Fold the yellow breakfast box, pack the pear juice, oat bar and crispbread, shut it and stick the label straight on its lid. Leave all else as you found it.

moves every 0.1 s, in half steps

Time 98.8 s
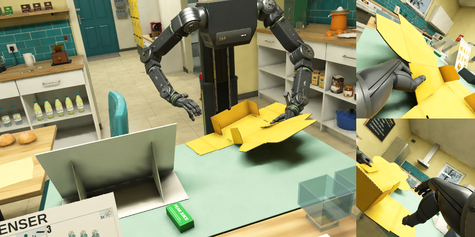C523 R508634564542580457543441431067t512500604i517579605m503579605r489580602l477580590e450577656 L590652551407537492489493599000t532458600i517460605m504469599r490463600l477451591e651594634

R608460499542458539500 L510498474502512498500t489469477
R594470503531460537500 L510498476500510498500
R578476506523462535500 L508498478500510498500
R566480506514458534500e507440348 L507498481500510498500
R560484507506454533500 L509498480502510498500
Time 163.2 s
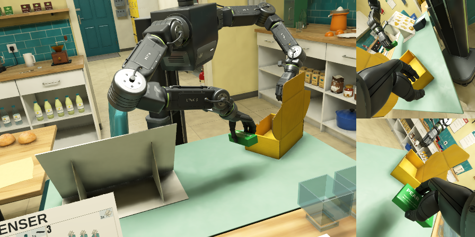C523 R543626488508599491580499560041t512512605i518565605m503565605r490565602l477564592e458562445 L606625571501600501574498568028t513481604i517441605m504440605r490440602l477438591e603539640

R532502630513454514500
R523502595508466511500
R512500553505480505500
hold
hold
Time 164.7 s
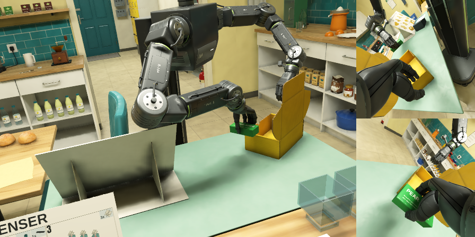C523 R547627505502600499565500576041t512512605i517565605m503565605r490565602l477564592e469577449 L606625571501600501574499568028t513481604i517441605m504440605r490440602l477438591e603539640

Re515478483
Rt500524494i500488498m501495499r500497500e529460468
Re539444458
R498498500e542440460
Re542440464
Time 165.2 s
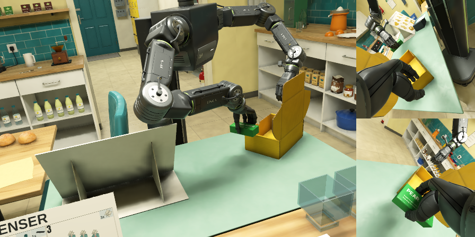C523 R547627505502600498565500576041t512512604i518565605m504565605r489565603l477564592e474570444 L607625571501600501574499568028t513481604i517441605m504440605r490440602l477438591e603539640

Re543442468
Re544444472
Re544446476
Re543446478
Re547446481
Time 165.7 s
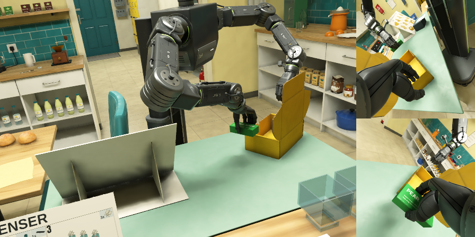C523 R547627505502600498565500576041t512512604i518565605m504565605r489565603l477564592e482559438 L606625571501600501574499568028t513481604i517441605m504440605r490440602l477438591e603539640

Re544452486
hold
Rt501524495r500496499
hold
hold
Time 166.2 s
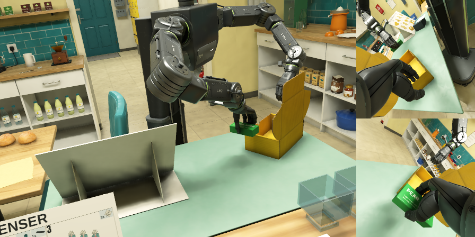C523 R547627505502600499565500576041t513512604i518565605m504565605r489564602l477564592e487553437 L607625571501600501574499568028t513481604i517441605m504440605r490440602l477438591e603539640

R498498500
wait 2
R515502526500502500500
R537506560500504502500
R559510591503506504500
R575510602503506504500
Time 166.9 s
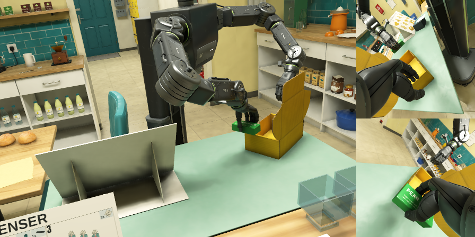C523 R552628512501600499566500575041t513512604i518565605m504565605r489564602l477563592e495558439 L606625571501600501574498568028t513481604i517441605m504440605r490440602l477438591e603539640

R587508598502506502500e623554553
R597506586
R607504574
R617502564
R622500557
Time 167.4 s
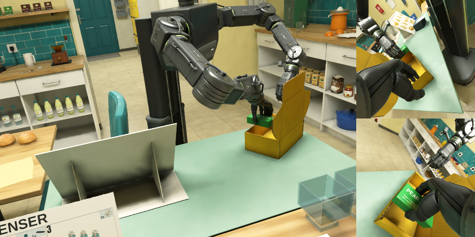C523 R571630528499600500568501574041t513512604i518565605m504565605r489564602l477563592e518567449 L607625571501600501574499568028t513481604i517441605m504440605r490440602l477438591e603538640

R625500553
R611508549
R589522545
R561552536
R535586524
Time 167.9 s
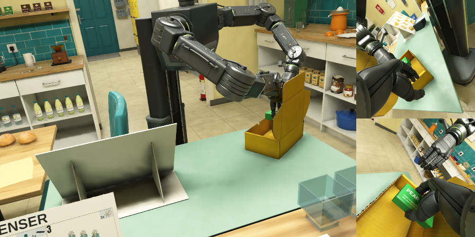C523 R592634538499600500568501574041t513512604i518565605m504565605r489564602l477563592e534568463 L607626571501600501574499568028t513481604i517441605m504440605r490440602l477438591e603538640

R517610513e509550551
R505620505e501552549
R500604500e499544541
R496580499t500522495i500489498m499495499r500498500l501498500
R496550499t500510499i500495500m500498500r500499500l500499500
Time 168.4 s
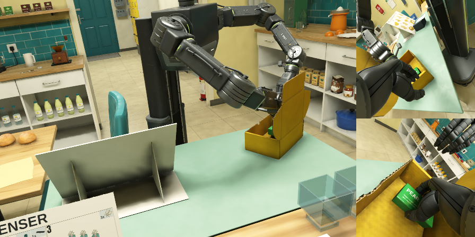C523 R594654540499600500568500573041t513512604i518565605m504565605r489564602l477563592e535577472 L607626571501600501574499568028t513481604i517441605m504440605r490440602l477438591e603539640

Rt500499500i500501500m501500500r500501500l500501500
Rt500499500m501501500
Rt500499500i500502500m500502500r500502500l500502500
Rt500498500i500502500m500503500r500503500l500503500
R498500498t500496500i500504500m500504500r500504500l500504500
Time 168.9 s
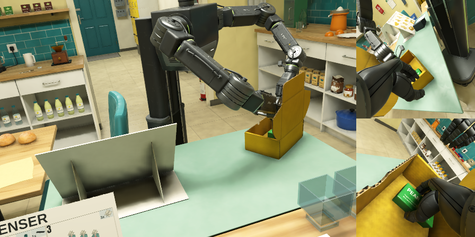C523 R594657540500600500568500573046t513509605i518568606m504567606r489567602l477566592e535579473 L607626571501600501574499568028t513481604i517441605m504440605r490440602l477438591e603539640

Rm500503500r500505500l500507500
Rt499499500i500502500m499502500
hold
R498496498
R498478498t500501500
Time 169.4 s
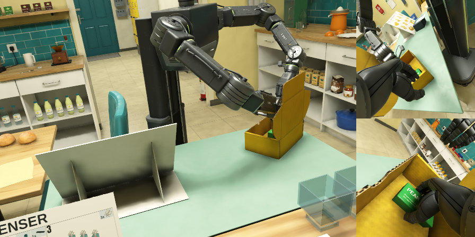C523 R594657540500600500568500573051t513507605i518571606m503571605r489571602l477573592e535579473 L607626571501600501574499568028t513481604i517441605m504440605r490440602l477438591e603539640

R498450498
R498408500
R496374499
R481364483e498434442
R456380459t500499500i500501500m500501500r500501500l500502500e476434425
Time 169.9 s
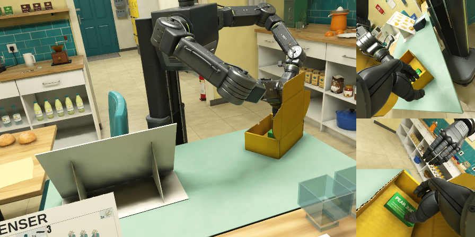C523 R593638539501600500568500573051t513508605i518571606m503571605r489572602l477573592e535572466 L607626571501600501574499568028t513481604i517441605m504440605r490440602l477438591e603539640

R422410439t500498500i500502500m500503500r500502500
R391440426l500502500
R365464427500504502500
R347480430500506502500
R347486432500508502500
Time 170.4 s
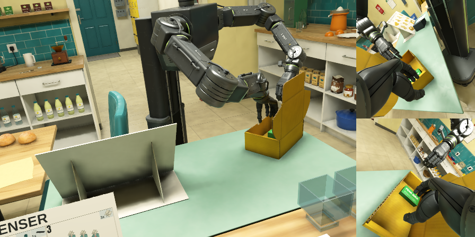C523 R571628525501600500570499572055t513506605i518573606m503573605r489573602l477575592e518566449 L607625571501600501574499568028t513481604i517441605m504440605r490440602l477438591e603539640

R357490428500510502500
R373490415500510502500
R388490400500510502500e353438451
R401490380500510502500
R412488363500510502500
